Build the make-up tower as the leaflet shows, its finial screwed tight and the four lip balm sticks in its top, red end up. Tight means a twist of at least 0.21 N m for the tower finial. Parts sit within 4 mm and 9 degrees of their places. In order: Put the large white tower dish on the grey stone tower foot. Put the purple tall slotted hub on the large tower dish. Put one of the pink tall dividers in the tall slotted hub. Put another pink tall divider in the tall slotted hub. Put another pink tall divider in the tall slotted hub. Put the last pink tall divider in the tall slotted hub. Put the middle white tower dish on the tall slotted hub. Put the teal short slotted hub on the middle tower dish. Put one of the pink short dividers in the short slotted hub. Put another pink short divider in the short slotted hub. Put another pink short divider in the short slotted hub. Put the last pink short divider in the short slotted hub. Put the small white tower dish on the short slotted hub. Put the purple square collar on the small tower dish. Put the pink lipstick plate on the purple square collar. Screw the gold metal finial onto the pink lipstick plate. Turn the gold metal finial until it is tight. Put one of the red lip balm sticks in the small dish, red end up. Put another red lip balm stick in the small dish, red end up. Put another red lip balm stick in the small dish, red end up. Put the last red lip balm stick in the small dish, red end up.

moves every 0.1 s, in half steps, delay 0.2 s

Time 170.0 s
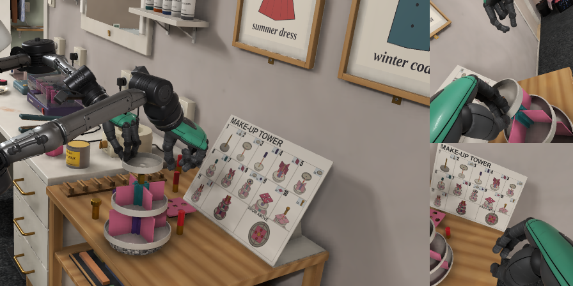C518 R491595506487596527589500546014t515532625i524561625m506561625r490540566l479539559e418571423 L455612554525596489414527543000t515460624i523446625m505448625r490457556l478458551e377573643

L502512498508500516500
L504504498506500514500
L502502498504500510500
L502500500504500506500i499507497m500507497
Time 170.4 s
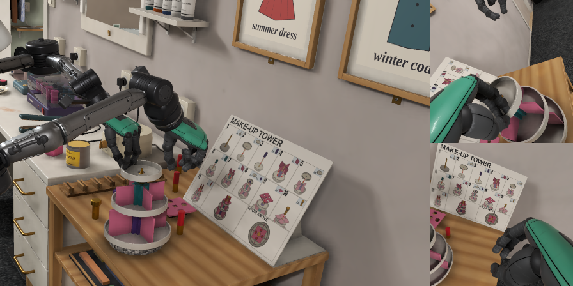C518 R491595506487596527589500546014t515532625i524561625m506561625r490540566l479539559e418571423 L455617553514599494412515544000t515460624i523446625m505448624r490457556l478458551e381573640

L502500500
L502500500
L502500498
L502500498
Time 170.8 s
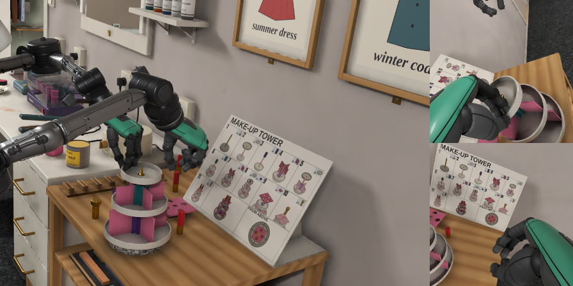C518 R491595506487596527589500546014t515532625i524561625m506561625r490540566l479539559e418571423 L455617553511599496411511545000t515460624i524447625m506448625r490457556l478458551e383572638

hold
L502500498
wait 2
L500510500498500496500
L498520502496500494500
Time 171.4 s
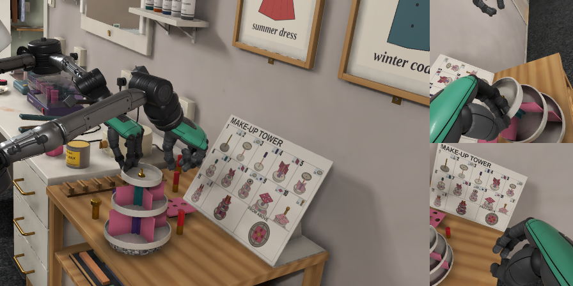C518 R491595507487596527589500546014t515532625i524561625m506561625r490540566l479539559e418571423 L456618553511599496411511545000t515460624i524447625m506448625r490457556l478458551e383572638

L498526502496500492500e492512508
L498524502496500492500
L496512500
L498504500
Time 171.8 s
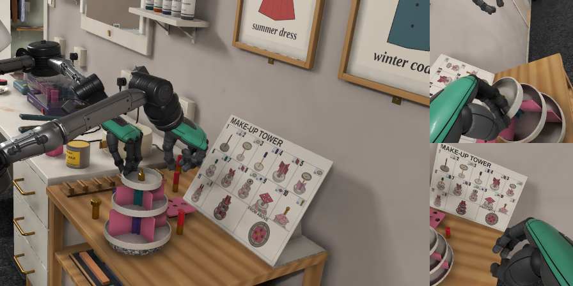C518 R491595506487596527589500546014t515532625i524561625m506561625r490540566l479539559e418571423 L456621553514599494412515544000t515460624i524447625m506448625r490457556l478458551e382574639

hold
hold
hold
hold
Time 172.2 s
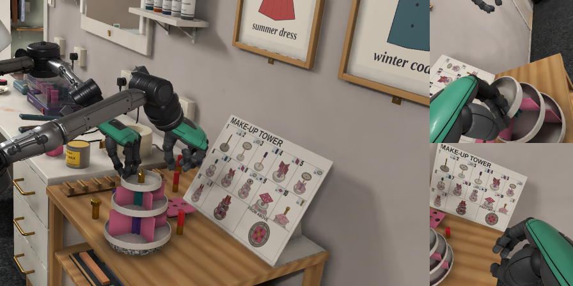C518 R491595506487596527589500546014t515532625i524561625m506561625r490540566l479539559e418571423 L455623553516598493412518544000t515460624i524447625m506448625r490457556l478458551e381575640

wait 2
L498502500
hold
L500500500
hold
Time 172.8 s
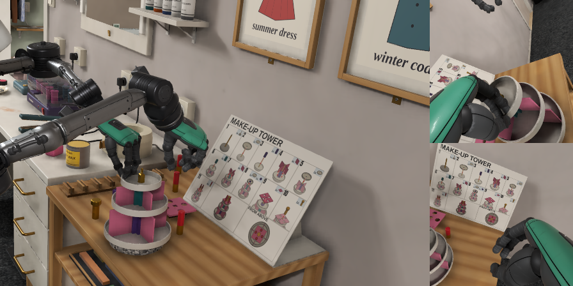C518 R491595506487596527589500546014t515532625i524561625m506561625r490540566l479539559e418571423 L455623553516598493412518544000t515460624i524447625m506448625r490457556l478458551e381575640

Rt500495500i500505500m500505500 L500500500t500492497i499503499m500503498
Rt500490500i500510500m500510500 Lt501500500i500500501m500501500
Rt500491500 Lt500501500i500499500m500499500
Lt500501500i500498500m500498500
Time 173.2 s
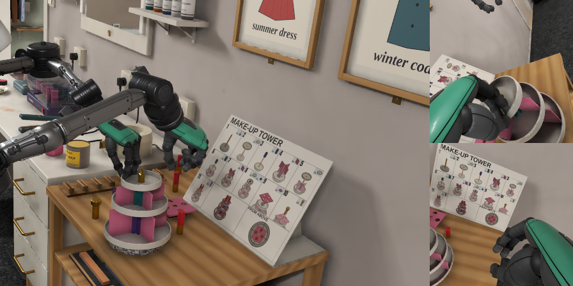C518 R491595506487596527589500546019t515530625i524563625m506564625r490540566l479539559e418571423 L455623553516598493412517544000t515461624i524447625m506448625r490457556l478458551e381575640

Lt500502500i500497500m500497500
Lt500502500i500497500m500497500
Lt500505500i500495500m500493500r500502504l500501503
Lt500503500i500494500r500501503
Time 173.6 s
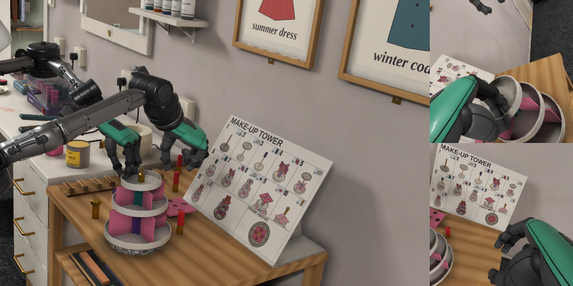C518 R491595506487596527589500546033t515523625i524571625m507571625r490540566l479539559e418571423 L455623553516598493412517544003t515463624i524444625m506446625r490457556l478458551e381575640

Li500494500r500502507l501502506
Lt500501500l500501504
R492502516498498500500 Li500499500r500500504l500500503
R481510545496496498500 Li500501500r500500502l500500502
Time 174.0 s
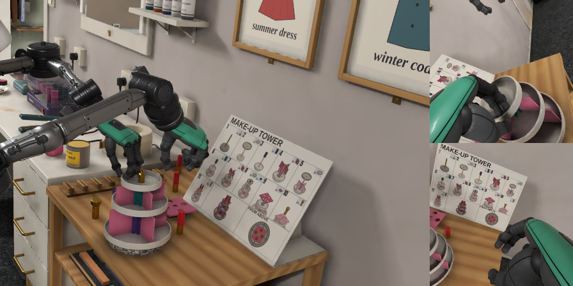C518 R491595506487596527589500546033t515523625i524571625m507571625r490540566l479539559e418571423 L455623553516598493412517544013t515466624i524438625m506439625r490459561l478460555e381575640

R470516571496494496500 Lr500500502
R461518589496490496500
R457520597496490496500e529464537 L500484500i500501500l501500501
R457522599494490494500 L500456500r500500501
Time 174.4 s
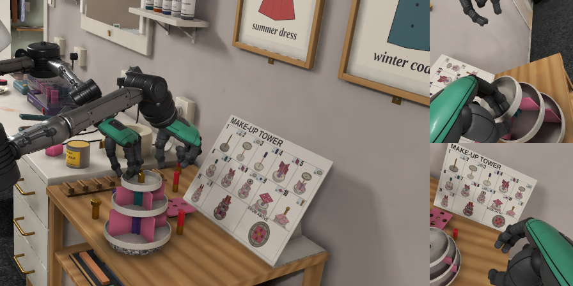C518 R487598517488596524587499549034t515523625i524571625m507571625r490540566l479539559e421569426 L455623553516598493412517544013t515467624i524438625m506439625r490459565l478460558e381575640

R457524597494490494500 L496438516498498502500
R455528597496490496500 L493438542494494506500l500501501
R457532597496490496500e536466565 L490450570492492510500e451486533
R459536597496490494500e534466573 L489460590490492512500e441496538
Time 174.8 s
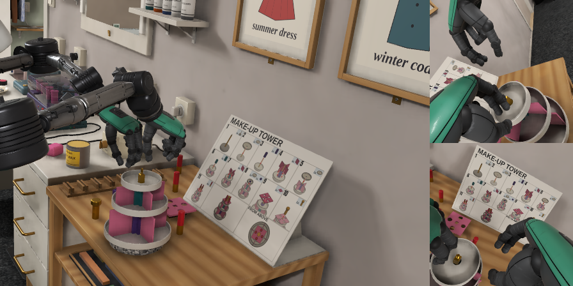C518 R478603538489598518583499556034t515523625i524571625m507571625r490540566l479539559e428562436 L455614555515599492411517543013t515467624i524439625m506439625r490459566l479460559e380572641

R459540595496490494500e532472579 L487466598488490512500e435502538
R459544591496490494500e530480583 L487470600486488514500e437506534
R461548589496490494500 L487470598486490514500e445508526
R463552587496490496500 L487470598488490514500e447504522
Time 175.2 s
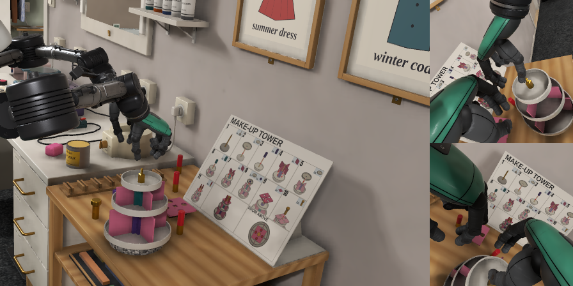C518 R469611559492599514578498562034t515523625i524571625m507571625r490540566l479539559e436555451 L452606574507599486407512535013t515467624i524439625m506439625r490459566l478461560e368571649

R463554585496490496500 L487470600488490514500
R465556585496490494500 L489470600488490514500
R464560583496490494500 L489474588488490514500
R464564581496492494500 L490478572492492510500
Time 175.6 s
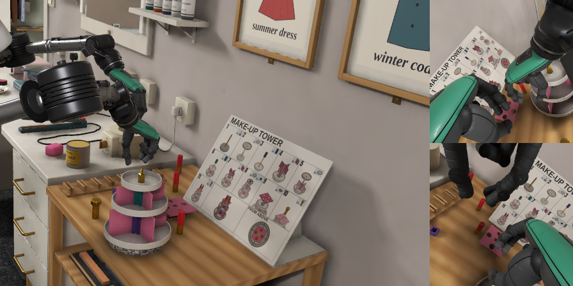C518 R461622578494599509573499568034t515523625i524571625m507571625r490540566l479539559e442553471 L450599595498597476404505527013t515467624i524439625m506439625r490459566l478461560e356572654

R466566579496492494500 L493486548494494506500
R468566577496490494500 L497494520
R468566577496490494500e489538596 L500498504
R468568577496490494500e481538595
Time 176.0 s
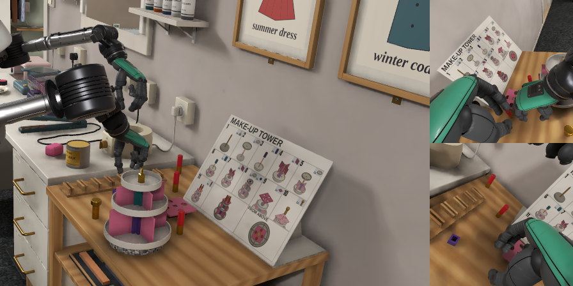C518 R454637596497600504568499573034t515523625i524571625m507571625r490540566l479539559e444558492 L448595609494595470402500522013t515467624i524439625m506439625r490459566l478461560e351574655

R470562571498492496500e479542585
R476548559498494496500e486554558
R485530538498496496500e493550534
R496514516e498528512
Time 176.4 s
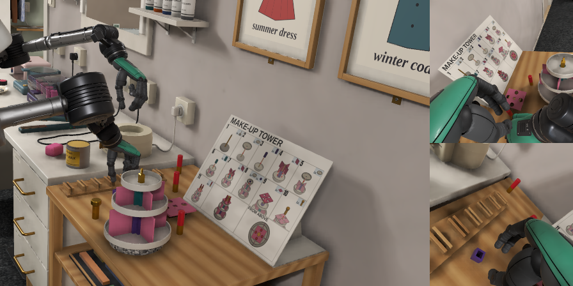C518 R447650612500600501563500578034t515523625i524571625m507571625r490540566l479539559e440566512 L448595609493595471402500522013t515467624i524439625m506439625r490459566l478461560e351574655

hold
hold
hold
hold
